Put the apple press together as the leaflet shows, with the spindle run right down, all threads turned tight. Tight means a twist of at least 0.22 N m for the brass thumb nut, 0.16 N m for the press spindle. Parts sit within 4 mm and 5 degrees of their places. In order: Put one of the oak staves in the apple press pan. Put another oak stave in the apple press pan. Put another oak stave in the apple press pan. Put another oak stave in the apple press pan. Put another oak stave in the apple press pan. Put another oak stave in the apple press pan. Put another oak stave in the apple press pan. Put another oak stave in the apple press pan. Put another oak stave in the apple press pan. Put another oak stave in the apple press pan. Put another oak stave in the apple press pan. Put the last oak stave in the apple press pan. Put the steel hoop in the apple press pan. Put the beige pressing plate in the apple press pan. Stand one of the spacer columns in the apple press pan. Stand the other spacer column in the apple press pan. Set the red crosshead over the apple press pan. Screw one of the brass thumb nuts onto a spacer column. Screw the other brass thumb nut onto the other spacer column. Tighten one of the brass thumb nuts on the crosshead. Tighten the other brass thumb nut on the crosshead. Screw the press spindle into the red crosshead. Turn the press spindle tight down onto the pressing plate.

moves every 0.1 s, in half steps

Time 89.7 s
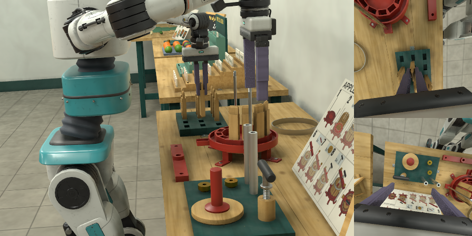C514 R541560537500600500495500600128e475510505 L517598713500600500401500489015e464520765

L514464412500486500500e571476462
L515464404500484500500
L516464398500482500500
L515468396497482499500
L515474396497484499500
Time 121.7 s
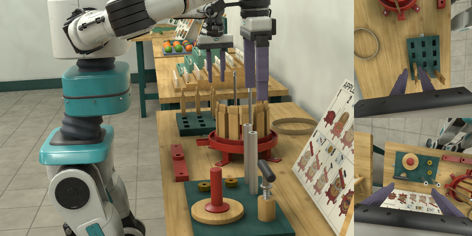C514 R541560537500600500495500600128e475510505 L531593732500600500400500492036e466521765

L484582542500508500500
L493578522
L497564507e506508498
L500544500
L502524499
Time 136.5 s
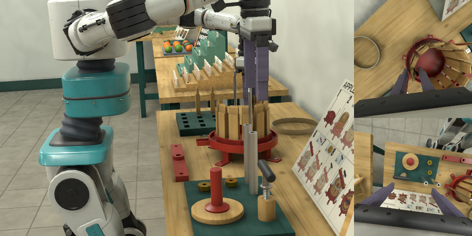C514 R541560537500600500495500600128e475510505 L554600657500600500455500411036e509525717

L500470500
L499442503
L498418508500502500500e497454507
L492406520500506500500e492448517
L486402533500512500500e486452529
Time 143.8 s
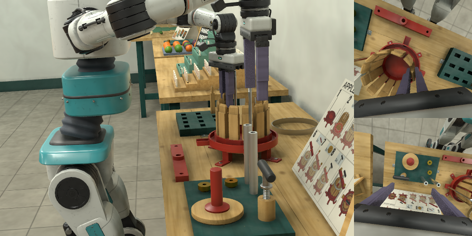C514 R541560537500600500495500600128e475510505 L535597656500600500445500584015e506525725

L500522500
L500516500
hold
hold
L500502500500500500521
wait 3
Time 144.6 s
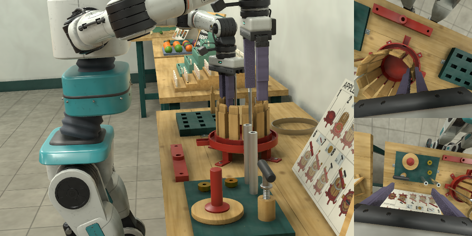C514 R541560537500600500495500600128e475510505 L535600656500600500445500584015e506527725

hold
hold
L500496500
L500486500e499486503
L500472500
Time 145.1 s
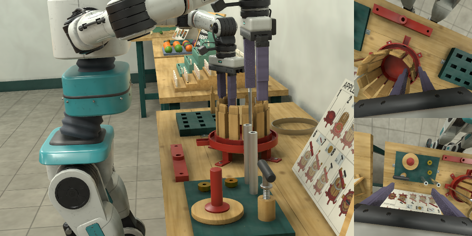C514 R541560537500600500495500600128e475510505 L535599656500600500445500584036e506526725

L501448502
L499424506500498500500
L500408514500496500500
L499406527500492500500
L498412547500486500500
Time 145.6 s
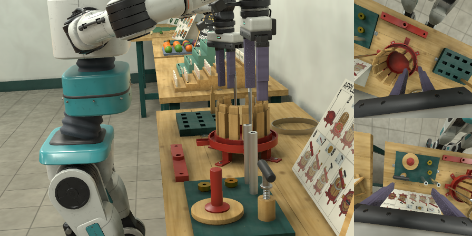C514 R541560537500600500495500600128e475510505 L535578659500600500442500582036e504516728

L495426565501480502500
L493452584501474502500
L495476597500472500500
L494494603500470500500
L492508604501468502500e442504565
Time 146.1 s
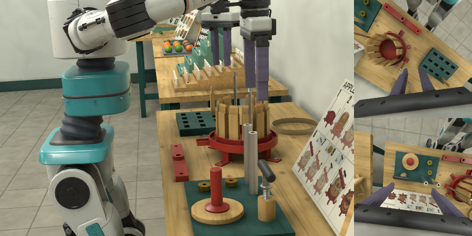C514 R541560538500600500495500600128e475510505 L533566683501600500424501565036e492512745

L494516603501468502500
L494520603501470502500
L493526601501468502500
L493530598500468500500
L493534598502468499500
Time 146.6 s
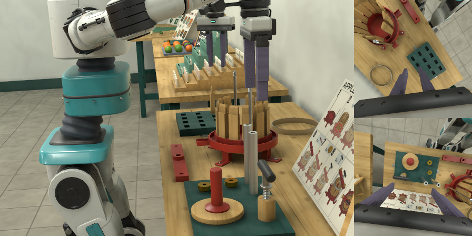C514 R541560537500600500495500600128e475510505 L531573711500600499408500539036e475517760

L493538598503468501500
L494542595501470502500
L495546594500470500500
L495550590502470499500
L494556585502472499500
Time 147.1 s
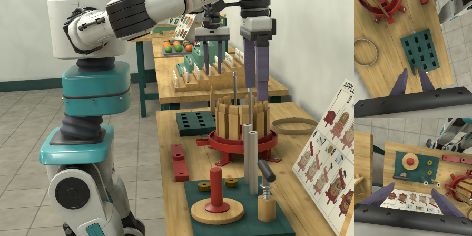C514 R541560538500600500495500600128e475510505 L530585738500600499400500510036e461522767

L495570573502476499500
L497580560502480499500
L499580534500488500500e495506503
L499574513e503508498
L501554502
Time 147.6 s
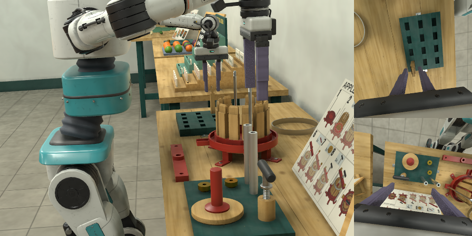C514 R541560537500600500495500600128e475510505 L529606751499600499400499495036e457525768

L500534500
L500516500
hold
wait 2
L500498500500500500464
hold
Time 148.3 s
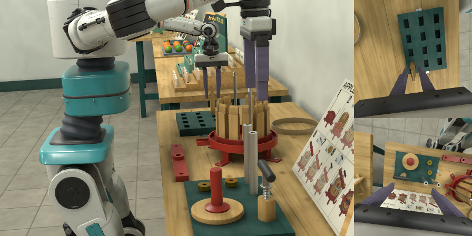C514 R541560537500600500495500600128e475510505 L529610751500600500400500495036e458526768

hold
hold
hold
hold
L500494500
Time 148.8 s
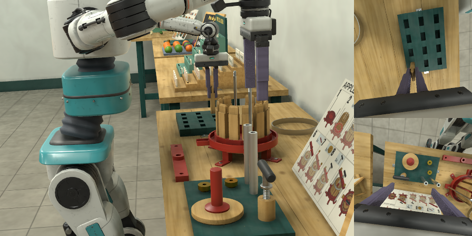C514 R541560537500600500495500600128e475510505 L529610751500600500400500495015e458526768

L500480500
L502456496500498500500
L502430489500494500500
L504414473500486500500
L507412452500476500500
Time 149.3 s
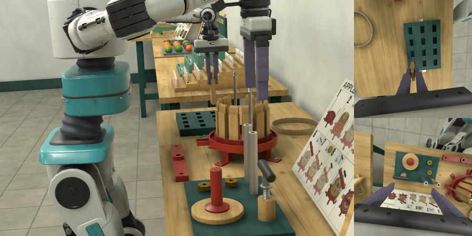C514 R541560537500600500495500600128e475510505 L530593747500600500401500487015e457524768

L512418435501466502500
L515426421501460502500
L515434413500456500500e549476480
L514438412498454501500e549472477
L514438412498454501500e553472472
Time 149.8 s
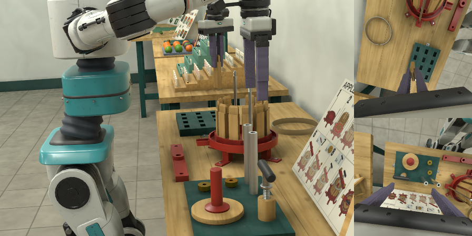C514 R541560537500600500495500600128e475510505 L533574724500600500414500449015e468518763

L515438411500454500500e556470465
L517438410500454500500
L517440410498454501500
L516442408497452499500
L516444408499452498500
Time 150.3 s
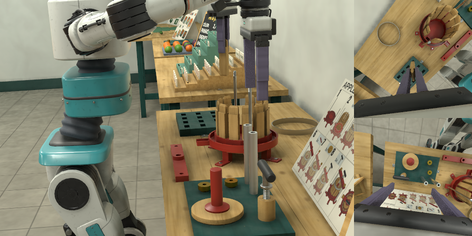C514 R541560538500600500495500600128e475511505 L538557699500600500445500416015e484509751

L516446408500454500500
L516450405500454500500e544446432
L516458401500452500500e536440428
L516468398499452498500
L518500404499458498500
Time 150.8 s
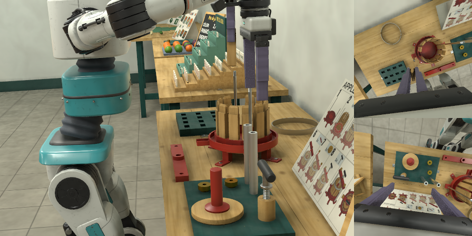C514 R541560537500600500495500600128e475510505 L542546671500600500487500401015e497496731

L516542420499464498500
L511578440499474498500
L507598464499484498500
L504608481499492498500
L501610490500496500500
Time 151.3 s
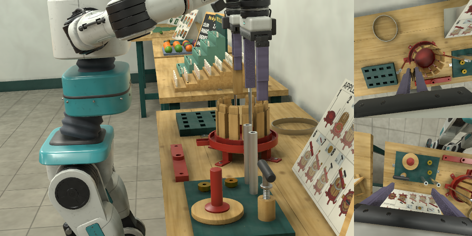C514 R541560537500600500495500600128e475510505 L544570659500600501505501400015e504503722

L499604496
L500596500
L499578503
L500552500
L500528500
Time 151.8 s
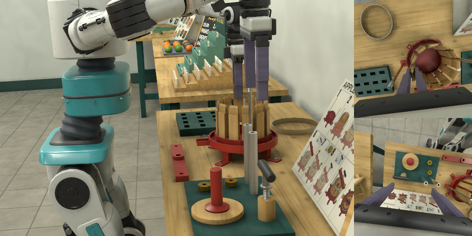C514 R541560538500600500495500600128e475510505 L544591659500600501506501400015e506515723

hold
hold
hold
hold
L500506500
L500512500497500499500
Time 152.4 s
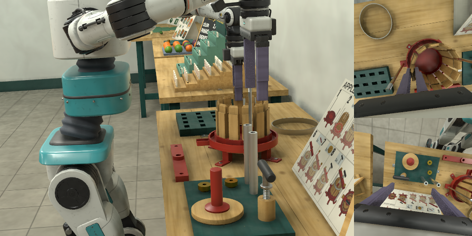C514 R541560537500600500495500600128e475510505 L544592659500600500506500400015e506515723

L500516500
L498516501
L499522498
L499524498
L500522500
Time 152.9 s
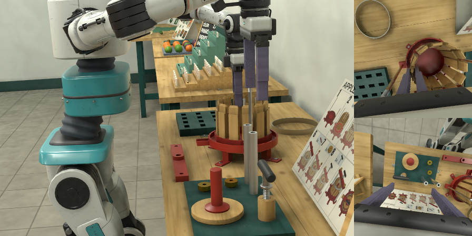C514 R541560537500600500495500600128e475510505 L544598659500600500506500400015e506518723

L500518500
L500512500
hold
hold
L500502500500500500522
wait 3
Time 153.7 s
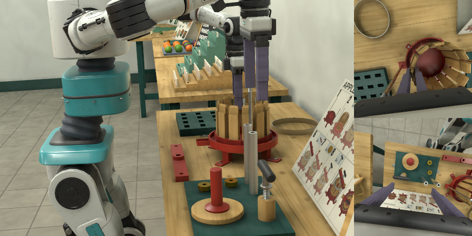C514 R541560537500600500495500600128e475510505 L544600659500600500506500400021e506520723

hold
hold
L500494500
L500482500
L500462500
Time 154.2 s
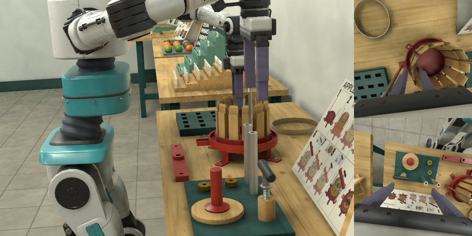C514 R541560537500600500495500600128e475510505 L544598659500600499506499400037e506519723

L500440500
L500420500
L500406500
L500404500
L500414500
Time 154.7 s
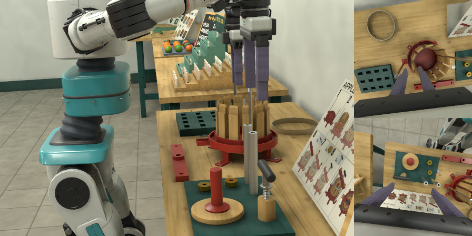C514 R541560537500600500495500600128e475510505 L544576659501600499506499400037e505509724

L500432500
L500456500
L500476500
hold
hold
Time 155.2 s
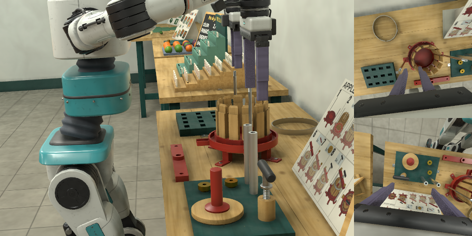C514 R541560537500600500495500600128e475510505 L544565659500600499506499400037e504504723

hold
B504500496
B513500487
B522500479
B521500480
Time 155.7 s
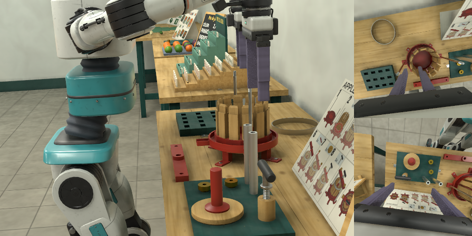C514 R542560534500600500499500600128e475510504 L550565655500600499502499400037e512504720

B511500490
hold
hold
hold
hold
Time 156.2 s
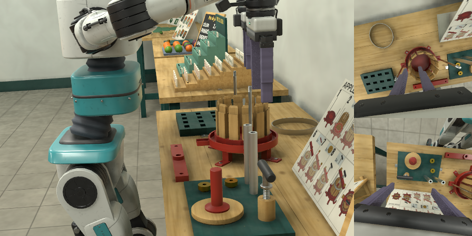C514 R543560532500600500500500600128e476510503 L553565653500600499500499400037e516504718

hold
hold
L504508507500506500493
L510518515500514500500
L517534529500524500500
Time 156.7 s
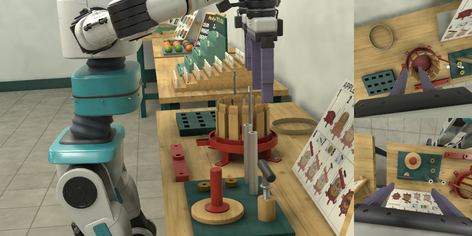C514 R543560532500600500500500600128e476510503 L554566654500600499497499400037e516505719

L523550542500536500500
L530562552500546500500
L531568558500550500500
L534570559500552500500
L535570561501552497500
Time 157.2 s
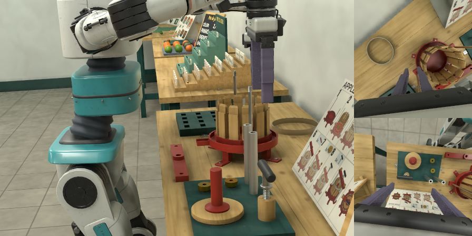C514 R543560532500600500500500600128e476510503 L562584668499600499454499411030e515515727

L535570561501552497500
L534570559500552500500
L535570561500552500500
L535570561502554499500
L533570560501554497500
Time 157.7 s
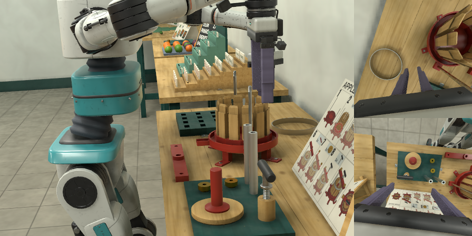C514 R543560532500600500500500600128e476510503 L572604685499600500417499445030e514525731

L533568557499552498500
L532562556500546500500
L528554546502540499500
L518538531501530497500
L510522519501518497500
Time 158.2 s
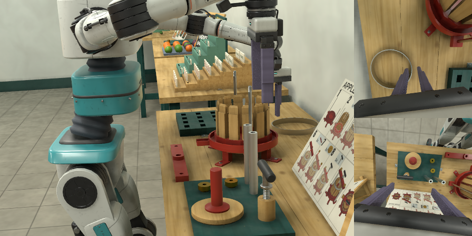C514 R543560532500600500500500600128e476510503 L580620699499600500402499482030e514533729

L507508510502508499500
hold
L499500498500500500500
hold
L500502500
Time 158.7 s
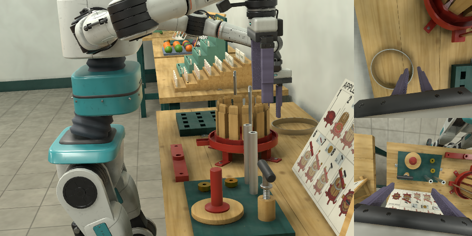C514 R543560532500600500500500600128e476510503 L580621700500600500401500486030e514534729

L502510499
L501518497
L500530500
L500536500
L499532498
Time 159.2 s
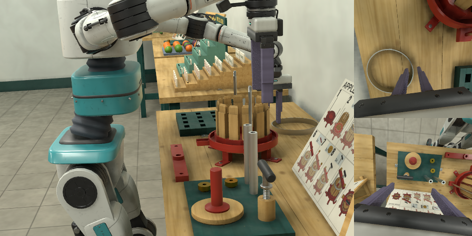C514 R543560532500600500500500600128e476510503 L580627700500600500401500486030e514537727

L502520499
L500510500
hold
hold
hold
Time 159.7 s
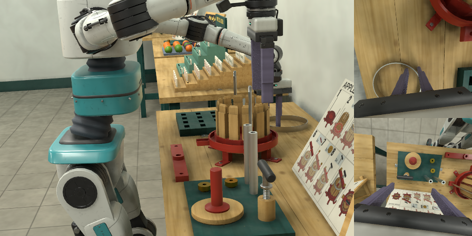C514 R543560532500600500500500600128e476510503 L580630700500600500401500486030e514539726

hold
hold
L500492500
L500482500
L500468500
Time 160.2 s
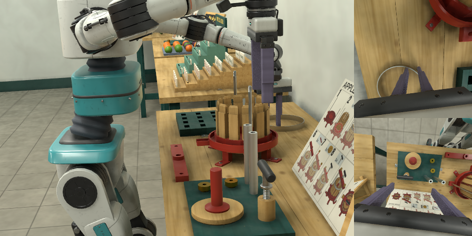C514 R543560532500600500500500600128e476510503 L580628700500600500401500486030e514538727

L500462500
L501468502
L500478500
hold
hold
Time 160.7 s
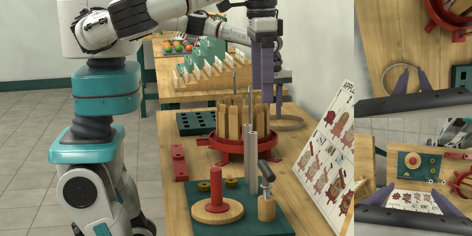C514 R543560532500600500500500600128e476510503 L580621700500600500401500486030e514534729

hold
L500500500
L498500501
L494500506
L491500516
L484500530
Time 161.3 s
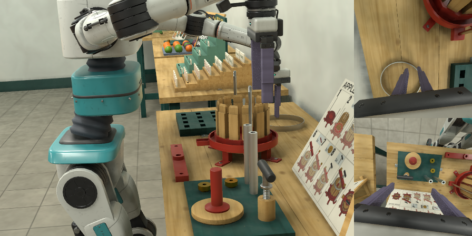C514 R543560532500600500500500600128e476510503 L579621701500600500401500486030e513534731

L474500541
L472500548
L473500547e472488540
L479500533
L486500519
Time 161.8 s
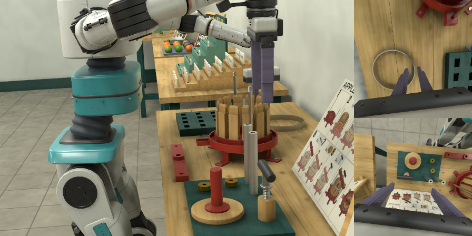C514 R543560532500600500500500600128e476510503 L572621713500600500401500486030e506532741

L494500509
hold
hold
L499508498
L496520498
